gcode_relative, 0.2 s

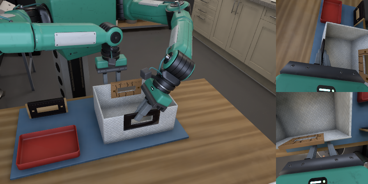R 470 -88 98, 5 -1 -100, -35 -94 -1, 36. L 679 -128 111, -20 -53 -82, -93 36 0, 5. Camera 1080 -487 590, -61 54 -58, 63 77 5

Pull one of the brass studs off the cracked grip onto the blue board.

T1 G91 G1 X5.4 Y-1.3 Z0.2
T2 G91 G1 X0.0 Y0.0 Z0.0 A0.0 B0.0 C0.0 S0.3
